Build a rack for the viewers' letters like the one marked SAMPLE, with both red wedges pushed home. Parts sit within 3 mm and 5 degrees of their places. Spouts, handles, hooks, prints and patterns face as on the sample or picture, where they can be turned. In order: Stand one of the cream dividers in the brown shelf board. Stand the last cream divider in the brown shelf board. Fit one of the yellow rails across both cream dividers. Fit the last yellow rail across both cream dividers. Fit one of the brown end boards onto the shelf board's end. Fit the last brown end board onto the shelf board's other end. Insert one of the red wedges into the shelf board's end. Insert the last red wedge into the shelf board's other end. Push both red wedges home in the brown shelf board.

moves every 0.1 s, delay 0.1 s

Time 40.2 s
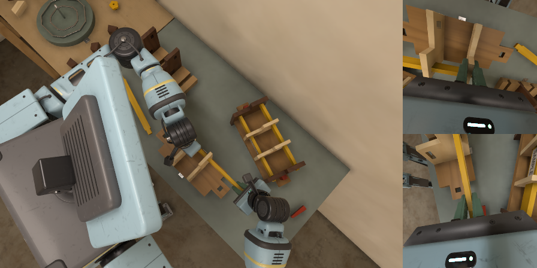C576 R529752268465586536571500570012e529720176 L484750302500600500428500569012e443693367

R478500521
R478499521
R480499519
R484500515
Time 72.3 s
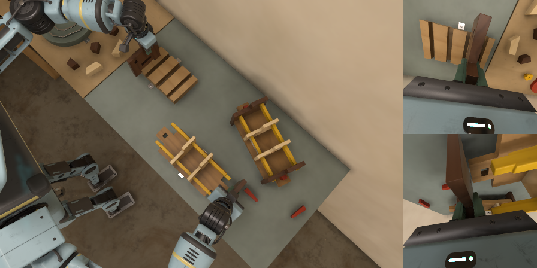C576 R529759262538583540428499570016e461707181 L447741387499600501427498569016e371687392

L507504448e514500487
L508504447
L508504447
L507504448
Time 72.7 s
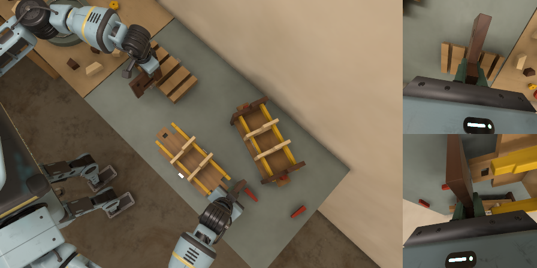C576 R529759262538583540428499570016e461707181 L450742367498600501428498569016e376687387

L507503448
L507503448
L507505449
L508509453
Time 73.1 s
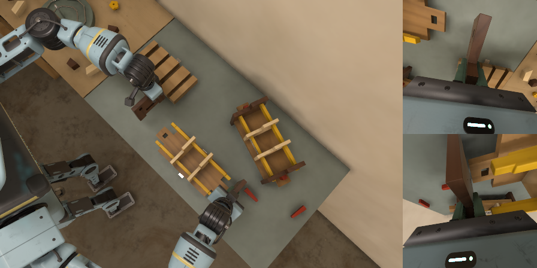C576 R529759262538583540428499570016e461707181 L453744342498600501428498569016e387689375

L509518463
L509529478
L508532489
L506526495
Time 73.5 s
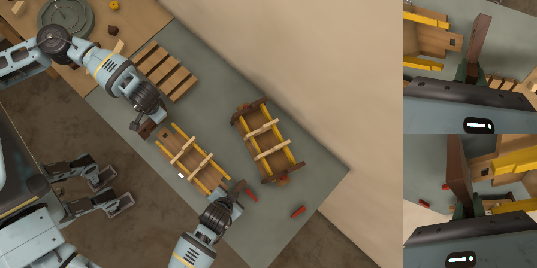C576 R529759262538583541428499570016e461707181 L457754328498600501428498569016e392695367

L504515497
L502506499
hold
hold
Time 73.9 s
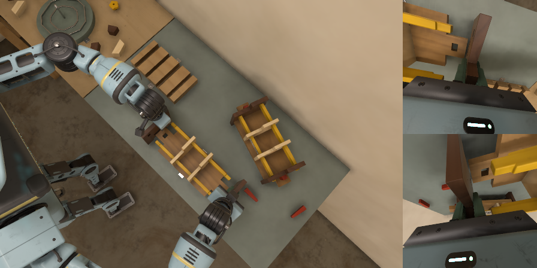C576 R529759262538583541428499570016e461707181 L458759327498600500428498569016e393697365

R497502500499501500500 L503500499500500499500
R494502500 L505500497500500498500
R493502501 L505500496
R494501503 L505499495
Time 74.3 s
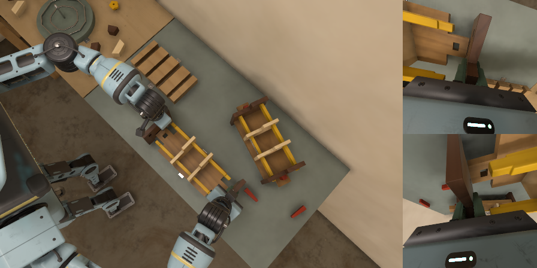C576 R528759262539583539429500570016e461706180 L459759327500600500428500569016e393697364

R494501505 L506500494
R493501507 L507500493
R490502509 L508500493
R490502509 L508500492
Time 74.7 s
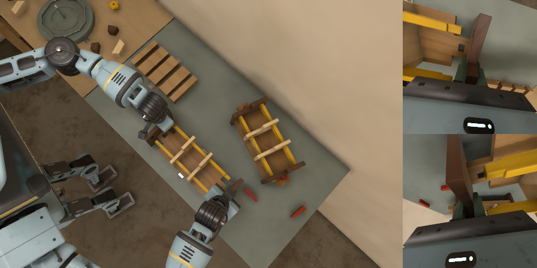C576 R526759264539583539429500570016e461707180 L462759324500600501428499569016e395697360

R491502508 L507500493
R493502506 L506500494
R494502505 L506500496
R495502504 L505500496
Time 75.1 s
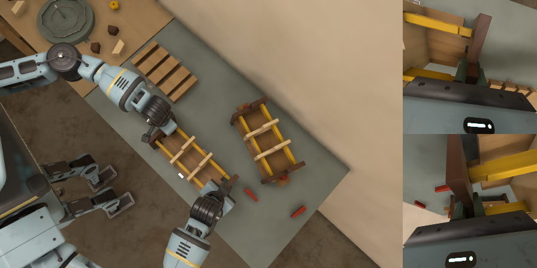C576 R522759267539583540429499570016e461707181 L465759321500600500427500569016e397697356

R495502505 L505500496
R495502505 L505500495
R494502505 L505500495
R494502505500500500500 L505500496
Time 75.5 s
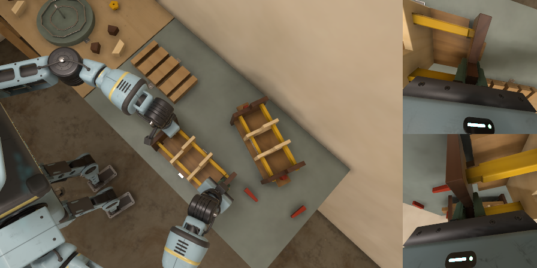C576 R521759269539583540429500570016e461707181 L467759320500600500428500569016e398698353

R494502505 L505500496
R494502506 L504500496
L503500497
hold
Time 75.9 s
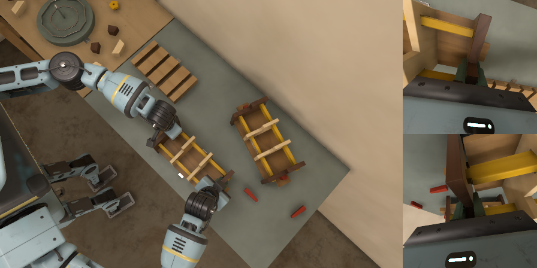C576 R519759271539583539429500570016e462708182 L468759318500600501428499569016e399698349

hold
hold
R500502500500500501516 L501500500
L500500500499500500516
R500502500500500500500
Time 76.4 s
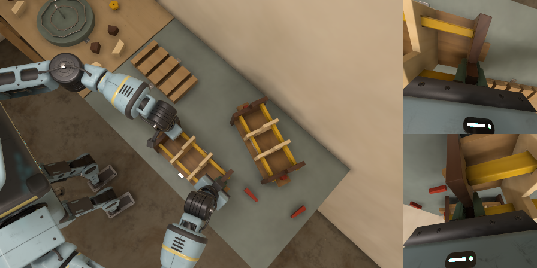C576 R518759271538584539429499570027e462708182 L468759318499600501428499569016e399698349

R500500500
hold
L500499501
L500492501
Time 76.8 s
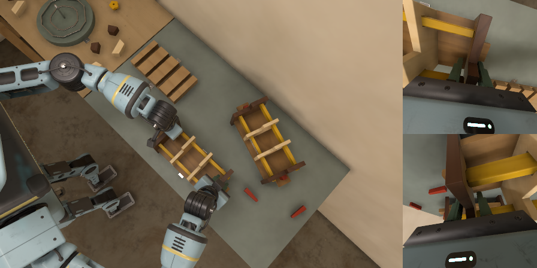C576 R518759271538583540429499570032e462708182 L468759318499600500428499569032e399698349

R500499499 L500483500
R496492496 L500472499
R492482492 L499465499
R487471486 L498461500
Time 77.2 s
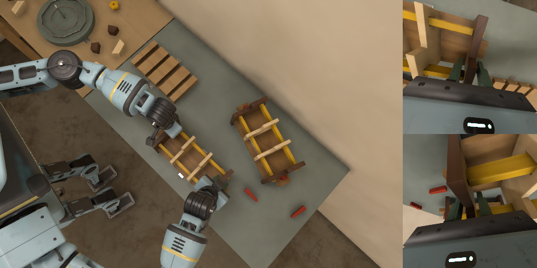C576 R518758271538583539429500570032e461707181 L469753318499600500428499569032e399694350

R484463483 L495462503
R485459484 L487471512
R488460487 L479481521
R493467493 L480489521
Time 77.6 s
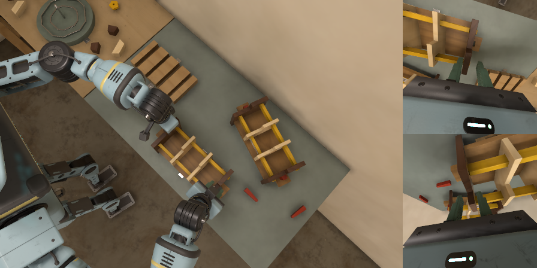C576 R512743264539583540429500570032e457701174 L466737320499600500428499569032e397686354

R497475498 L486493515
R500487500 L493497506
L498499502
hold
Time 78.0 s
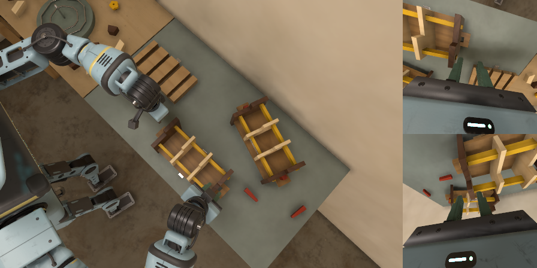C576 R510732262538583540429499570032e456698173 L459734327499600500428500569032e393684364

hold
hold
B500498500
B501495500
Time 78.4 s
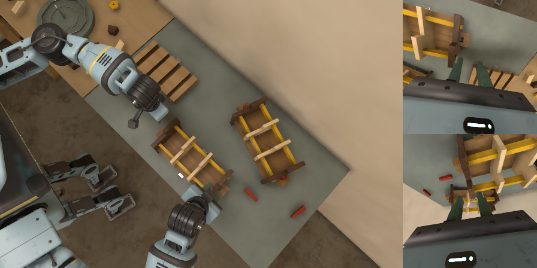C576 R510732262538583540429500570032e456698173 L459733327499600500428499569032e393684364

B502492500
B502488500
B502485500
B503482500
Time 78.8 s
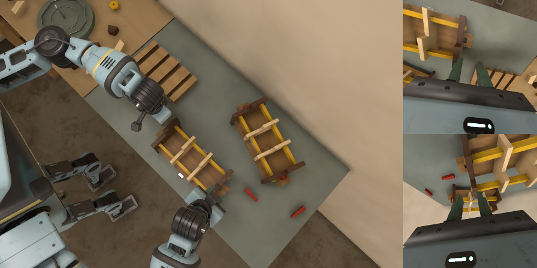C576 R513732260538583539429500570032e458698170 L462734324499600500428499569032e395684362

B504479500
B504476500
B505473500
L500500499 B505471500
